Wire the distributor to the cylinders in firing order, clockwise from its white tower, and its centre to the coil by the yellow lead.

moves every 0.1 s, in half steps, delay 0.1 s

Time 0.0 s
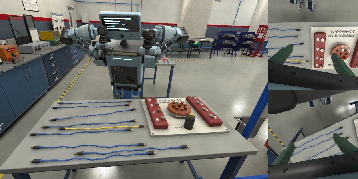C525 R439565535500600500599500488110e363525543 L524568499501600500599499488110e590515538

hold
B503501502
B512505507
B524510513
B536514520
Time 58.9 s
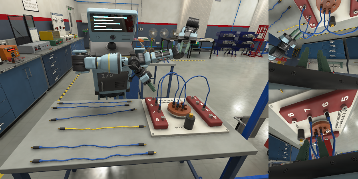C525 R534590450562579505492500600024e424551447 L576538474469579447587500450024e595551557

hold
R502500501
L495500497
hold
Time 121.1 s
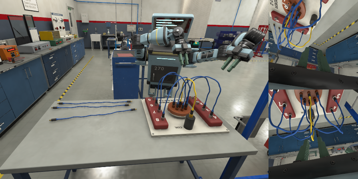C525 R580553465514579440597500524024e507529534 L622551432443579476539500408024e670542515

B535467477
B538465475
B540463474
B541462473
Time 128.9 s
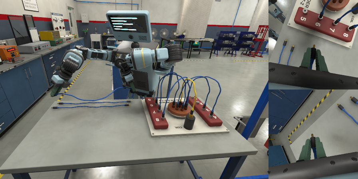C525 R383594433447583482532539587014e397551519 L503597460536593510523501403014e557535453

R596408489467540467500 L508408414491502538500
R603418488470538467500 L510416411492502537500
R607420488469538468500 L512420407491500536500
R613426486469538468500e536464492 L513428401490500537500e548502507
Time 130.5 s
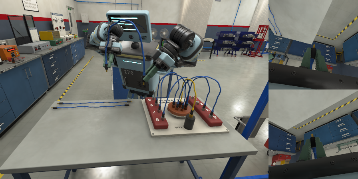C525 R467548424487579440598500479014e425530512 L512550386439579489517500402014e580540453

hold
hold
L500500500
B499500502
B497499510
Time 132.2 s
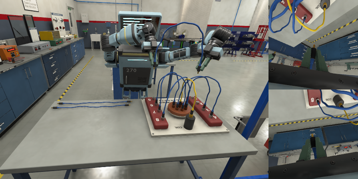C525 R534548445516579441596501528014e454530503 L591550433452579462562500422014e619540519

B477487574
B478489568
B480490562
B483491554
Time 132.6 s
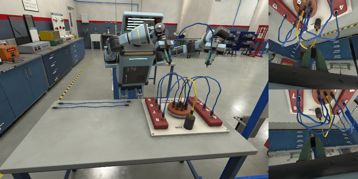C525 R558548464529579446588501547014e468530503 L617550465461579452577500437014e625540556

B486492545
B488494535
B492496525
B496498514
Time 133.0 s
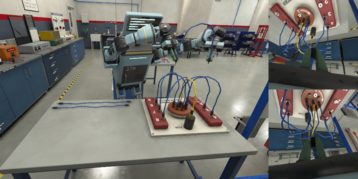C525 R570548476535579449582500557014e477530505 L627550484467579448584500446014e625540579

hold
hold
hold
hold
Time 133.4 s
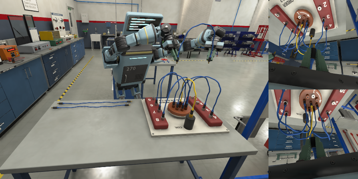C525 R572548479536579450580500559014e479530505 L630550487468579447586500448014e625540583

hold
hold
hold
hold
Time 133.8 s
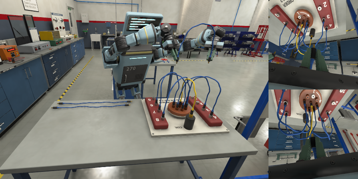C525 R572548479536579450580500559014e479530505 L629550488468579447586500448014e625540583

hold
hold
hold
R500506500 L500506500
R500536500 L500536500
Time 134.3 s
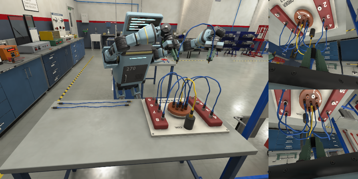C525 R572548479536579450580500559014e479530505 L629550488468579447586500448014e625540583

R500572500 L501572498
R503602499 L502604496
R504620497e489550469 L502622496e533554528
R504630497e491554473 L497630496e525552526
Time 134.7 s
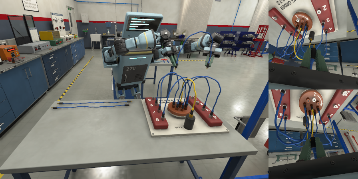C525 R572558479536579450580500559014e477537501 L629561487468579447585500448014e630547587

R504630497e498558479 L496630495e519556519
R507632495e503564481 L496634491e512556506
R510630489e507566486 L494632486e506552497
R515620485e511564492 L490622479e499548488
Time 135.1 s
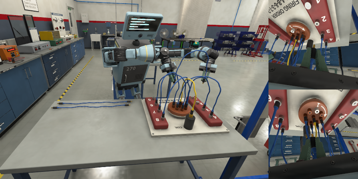C525 R573589477536579450581500559014e476549496 L629592486468579448585500448014e634559590

R517608480e513560497 L485610477
R515580479500498500500e515544501 L486580475
R512558481 L486556479
R508524488 L493524487
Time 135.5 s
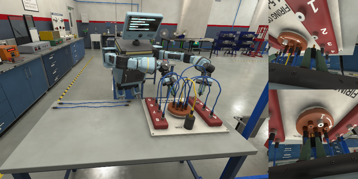C525 R576611474536579450581500559014e480562495 L626614482467579448585500447014e633569587

R504508497 L497506496
hold
hold
hold
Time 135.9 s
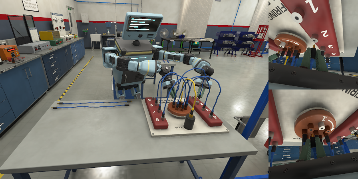C525 R578616472537579450580500560014e481564495 L625619480468579447585500448014e632570585

hold
R498504499 L496506498
R496508500 L495512497
R497512501 L496514498
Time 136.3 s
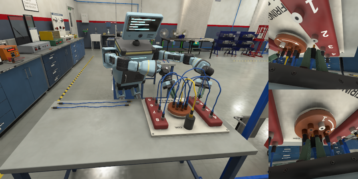C525 R578616472537579450580500560014e481564495 L625619480468579447585500448014e632571585

R500508500 L498510499
R500506500 L500506500
R500502500
hold
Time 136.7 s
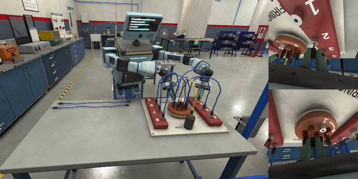C525 R577618472537579450580500560014e480565495 L624622479467579447585500448014e632572585

hold
R502504501 L500506500
R501508503 L498510499
R499512502 L498512499
R500512500 L500512500
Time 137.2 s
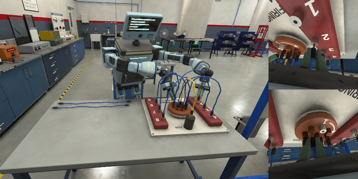C525 R577619472536579450580500560014e481566495 L624623479467579447585500448014e632572584

R500516500 L500518500501500498500
R500524500502500501500 L500524500
R501532498 L500534500
R501534498504500502500 L500538500505500498500
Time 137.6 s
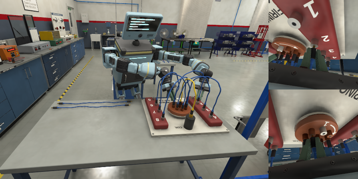C525 R577621472537578450580500560014e481567495 L624624479468578447585499448014e632573584

R501532498505500503500 L500534500
hold
hold
hold
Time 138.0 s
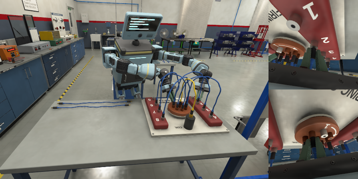C525 R577623472537578450580500559014e481569495 L624626479468578446585499448014e632574584

hold
L500540500
L500546500508500497500
hold
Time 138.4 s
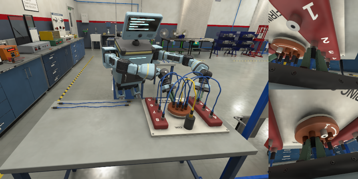C525 R577623472537578450580500559014e481569495 L624627479468578446585499448015e632575584

hold
hold
R502516501503500504500 L500526500507502499500
R500508500 L499514502e497494496
R499502502501500503500 L499506502504500500500e500490500
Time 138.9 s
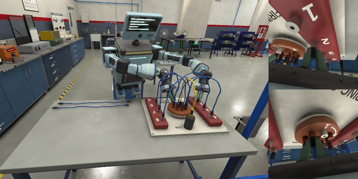C525 R577623472537578450581500559014e481569495 L624627479468578446585499448014e632575584

R499496502 L499498502502500501500e500490500
L499496502e500494500
hold
hold
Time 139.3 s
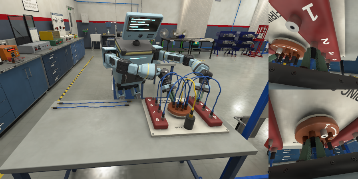C525 R577623472537579450580500559014e480568495 L624627479468579447585500448014e632573584

hold
R499498502500500500510 L499496502500500500510
L499498502
hold
hold
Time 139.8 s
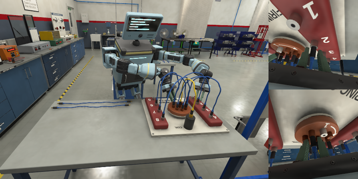C525 R577622472537579450580500559024e481568495 L624626479468578447585500448024e632573584

hold
R499500502 L501500503
R494486508e492484498 L504486509
R490466515 L508466515
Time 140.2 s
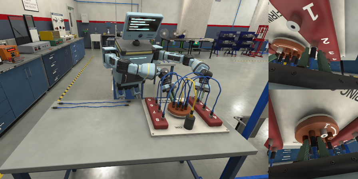C525 R577622472536579450580500559024e481568495 L624626479468579447585500448024e632573585

R485442519 L512438520
R485426521 L515418523
R486408518e487448500 L513396523
R490400515e487440504 L509386518
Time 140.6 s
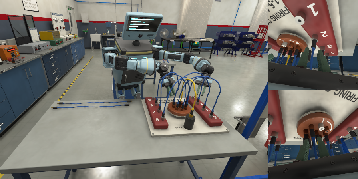C525 R574611476537579450580500559024e477561494 L627614483468579447585500448024e634568589

R492396512e489440508 L505380512
R495398506 L505380507
R496396503 L502378505e488446489
R497398501 L503380504e483444485
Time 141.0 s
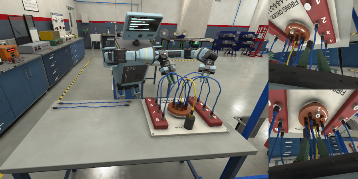C525 R572589479537579451580500560024e475549495 L628588486468579447585500448024e634558591

R497400501 L501382503e478446477
R499406502500502500500 L501388503e474448473
R500416500 L500400500499502502500e471450474
R500440500500500500500 L500428500
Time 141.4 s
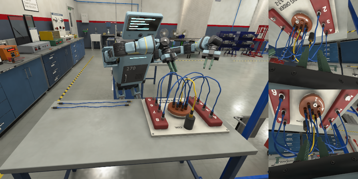C525 R572567479536579450580500559024e476538499 L629562487468579447586500448024e629546587

R501460498 L498452499
R501490498
hold
hold
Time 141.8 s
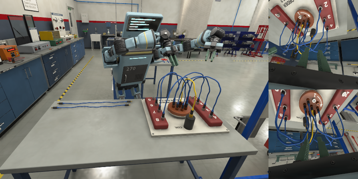C525 R572558479536579451580500560024e477535501 L628552487467579447585500448024e625541583

hold
L500500500
B500499497
R500500500 B498495488
B494490476
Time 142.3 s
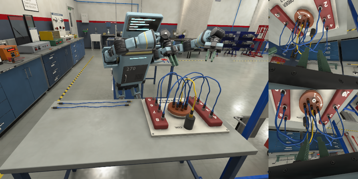C525 R571558479536579450581500559024e476535501 L628552487467579447585500447024e625541583

B490485463
B487480451
B485476441
B483474434
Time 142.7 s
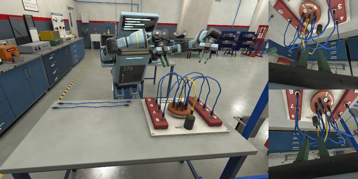C525 R556558474532579448585500552024e459535505 L613552477463579450580500441024e615541570

B481472428
B480470424
B479470423
B480470424
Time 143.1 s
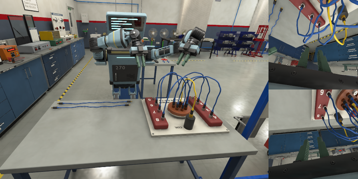C525 R508558466519579442595500531024e424535517 L564552456453579460565500424024e591541548

B481471427
B482473432
B484477440
B487480450
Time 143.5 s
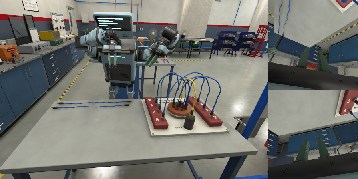C525 R461558470506579439599500510024e391535538 L514552448445579472546500411024e561541532

B490484460
B493489472
B497495485
hold
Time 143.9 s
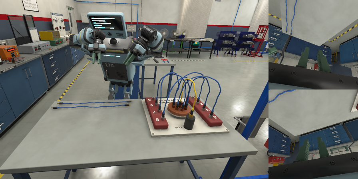C525 R436558477499579438600500498024e375535553 L486552448442579478535500406024e543541525

hold
hold
hold
hold
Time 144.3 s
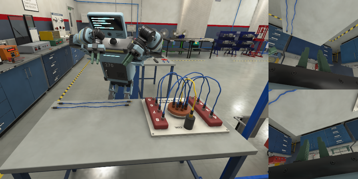C525 R436558477498579439600500497024e375535553 L485552447442579479534500406024e542541525

R475504505511490510516 L502506519502502488516
R447512506520478522500 L506514537507504474500
R418524511529468531500 L505522556510504463500
R398534515534462535500 L504534570511504456500
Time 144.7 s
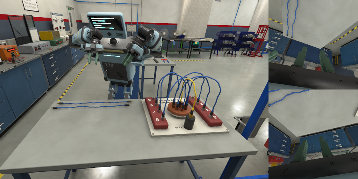C525 R430559478496583444600508505040e372535554 L486553451449584481533499406040e542539526

R386542515536460539500 L507546578510506454500e515482515
R383550516538460540500 L510556582511506452500e511484513
R382558515538460540500 L510564582511506452500e507490508
R379566516538460540500 L510572582513506453500e503496504
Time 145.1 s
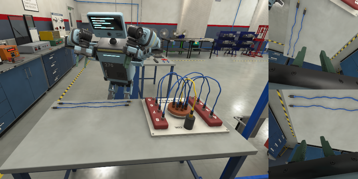C525 R407568481485592464588529537040e364538555 L487563468479597489529496404040e545536529

R380568515537458542500 L509576579513506453500e495500497
R384576515537458542500 L508584576513506453500e484500492
R392582514538460540500 L507590573513508453500
R400588511538460540500 L508596567511506452500
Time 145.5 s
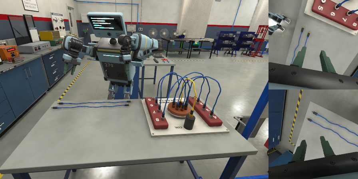C525 R381583483465592482561537570040e356544556 L489579485514599498523495403040e545536529

R411594510538458540500e486532497 L508604558511506452500e448502478
R424596508538458540500e494532495 L508608549513506453500e432502474
R438600506536458539500e502544488 L508614540513506453500
R455606504536460539500e513550484 L508618529513506453500
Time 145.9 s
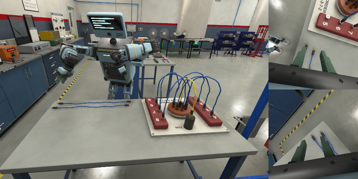C525 R361603485443582493526527593040e352551555 L491601498549587505517496401040e534537524

R475608501534460538500e527554478 L509620518512504455500
R488604501532464534500e534556477 L507614508509504460500
R496586500520476522500 L505596503507504474500
R499566502510488512500 L501574503502502488500
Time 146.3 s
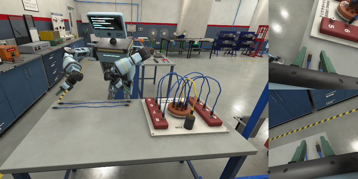C525 R354625486424565492494505600040e357563551 L493626502575566509512500401040e516551516

R500532500 L500540500
R502514501
hold
hold
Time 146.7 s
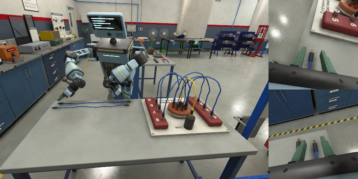C525 R354634486421561491488500599040e359568550 L493636502579561509512500401040e511558514

hold
hold
hold
R503498499
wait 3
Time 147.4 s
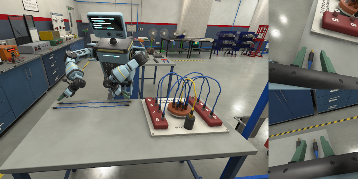C525 R355634486422561491488500599040e360568550 L493636502578561509512500401040e511558514

R500514500500500500486 L500514500500502500486
R500530500 L502528501
R500538500 L502536501
R500534500 L501534498
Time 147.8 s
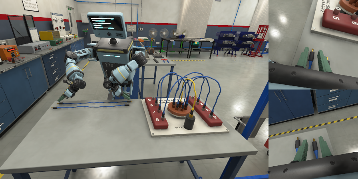C525 R355637486422561491488500599026e360571549 L494639502579561508511500401026e511560514

R502530501 L500530500
R500524500 L500522500
R500514500 L500514500
R500506500 L500506500
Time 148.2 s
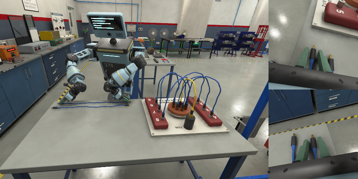C525 R355644485422562491489500599026e362575549 L494645502579561508511500401026e510565514

hold
R500500500500500500474 L500500500500502500474
R500500500
hold
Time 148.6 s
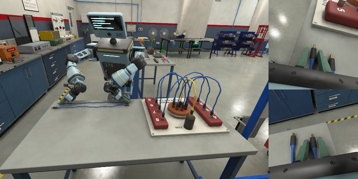C525 R355645485422561491489500599022e362576549 L494646502579561508510500401021e510565514

L500500500
hold
hold
R502478501499502493500 L500478500497496505500e512476502
R504454500498504486500 L498452499493494514500e531454505
